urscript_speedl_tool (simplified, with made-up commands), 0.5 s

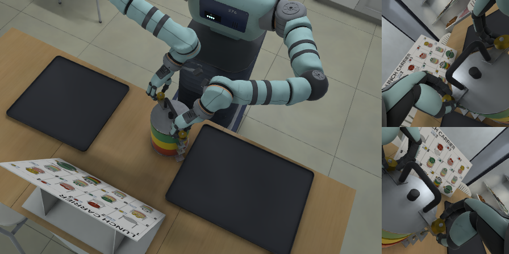R -26 943 657, 0 100 0, -84 0 -55, 21, tips 6 23 103, 20 60 105, 5 54 104. L 50 940 516, 0 100 -1, 90 0 43, 14, tips 15 -28 103, 20 -51 104, 5 -59 105. Base. Camera 1125, 7 87 49, 100 -8 0

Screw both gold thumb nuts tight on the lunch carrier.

right: speedl(in_tool([-0.005, 0.000, 0.000, 0.00, 0.00, 0.00]), a=5)
right: rq_move(196)
right: set_thumb([0.000, 0.000, 0.000])
right: set_index([0.000, -0.005, -0.001])
right: set_middle([0.000, 0.000, 0.000])
left: speedl(in_tool([0.000, 0.000, 0.000, 0.00, 0.00, 0.00]), a=5)
left: rq_move(207)
left: set_thumb([0.000, 0.039, 0.015])
left: set_index([0.003, -0.015, 0.005])
left: set_middle([0.000, -0.030, 0.010])
set_base([0.000, 0.000, 0.000])
